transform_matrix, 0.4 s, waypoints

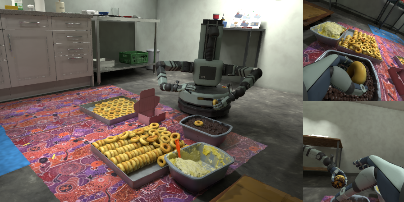R 524 -113 348, -13 92 -37, 70 35 62, 81, tips 13 -10 103, 18 87 105, 3 90 105, -11 90 102. L 578 63 271, -35 -82 -46, -92 21 32, 58, tips 13 -4 104, 17 -74 105, 3 -76 105, -11 -71 102. Base. Camera 2334 -89 834, -93 -18 -31, -20 98 4
right matrix: -0.703 0.700 -0.128 0.524 0.182 0.351 0.919 -0.113 0.688 0.622 -0.374 0.348; gripper: 0.081; thumb: 0.013 -0.010 0.103; index: 0.018 0.087 0.105; middle: 0.003 0.090 0.105; ring: -0.011 0.090 0.102
left matrix: 0.168 -0.923 -0.346 0.578 -0.532 0.211 -0.820 0.063 0.830 0.322 -0.456 0.271; gripper: 0.058; thumb: 0.013 -0.004 0.104; index: 0.017 -0.074 0.105; middle: 0.003 -0.076 0.105; ring: -0.011 -0.071 0.102
base: 0.000 0.000 0.000

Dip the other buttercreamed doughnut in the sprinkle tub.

right matrix: -0.704 0.699 -0.121 0.527 0.079 0.246 0.966 -0.078 0.705 0.671 -0.229 0.342; thumb: 0.013 -0.010 0.104; index: 0.018 0.088 0.105; ring: -0.010 0.090 0.102
left matrix: 0.418 -0.874 -0.246 0.565 -0.353 0.094 -0.931 0.061 0.837 0.476 -0.269 0.293; gripper: 0.055; thumb: 0.013 -0.007 0.104; middle: 0.003 -0.075 0.105; ring: -0.011 -0.069 0.102
